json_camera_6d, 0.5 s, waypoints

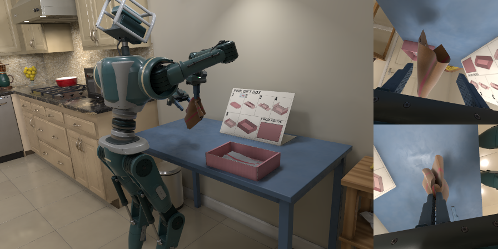R 55 -155 1600, 3 95 31, -75 23 -62, 4. L 6 -102 1700, 57 68 -46, 75 -22 62, 86. Base. Camera 1374, -7 -96 -28
{"right": {"position": [0.055, -0.155, 1.600], "rotation": [0.663, 0.211, -0.719, -0.748, 0.227, -0.623], "gripper": 0.004}, "left": {"position": [0.006, -0.102, 1.700], "rotation": [-0.324, 0.701, 0.635, 0.753, -0.216, 0.622], "gripper": 0.086}, "base": [0.000, 0.000, 0.000]}

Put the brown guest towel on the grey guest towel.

{"right": {"position": [0.055, -0.155, 1.600], "rotation": [0.671, 0.209, -0.712, -0.741, 0.229, -0.631], "gripper": 0.000}, "left": {"position": [0.016, -0.089, 1.692], "rotation": [-0.374, 0.697, 0.612, 0.686, -0.236, 0.688], "gripper": 0.105}, "base": [0.000, 0.001, 0.000]}
